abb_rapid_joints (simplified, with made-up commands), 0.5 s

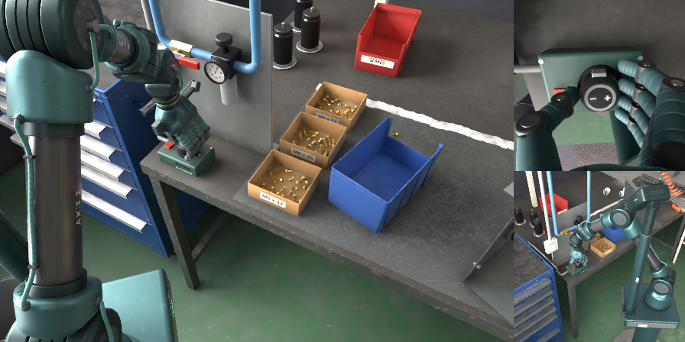R joints -69 33 106 7 37 109, 255 514 65, 11 3 -99, 71 -71 5, 42, tips 0 -32 144, 35 28 147, 12 29 147, -12 29 147, -35 28 147. Camera 257 -271 810, 15 64 -75, 96 -26 -3
MoveAbsJ [-68.7,33.0,105.9,6.5,36.7,109.5], v10, fine, tool0;
g_MoveTo 42.3;
Set_thumb [0.0,-31.8,144.5];
Set_index [34.5,27.9,146.6];
Set_middle [11.5,28.9,146.7];
Set_ring [-11.5,28.5,146.7];
Set_little [-34.5,27.9,146.6];

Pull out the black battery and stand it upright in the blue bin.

MoveAbsJ [-68.6,33.0,105.9,6.4,36.8,109.5], v10, fine, tool0;
g_MoveTo 24.1;
Set_thumb [0.0,-19.1,141.4];
Set_index [34.5,22.8,145.9];
Set_middle [11.5,22.1,145.1];
Set_ring [-11.5,22.5,145.3];
Set_little [-34.5,22.8,145.9];
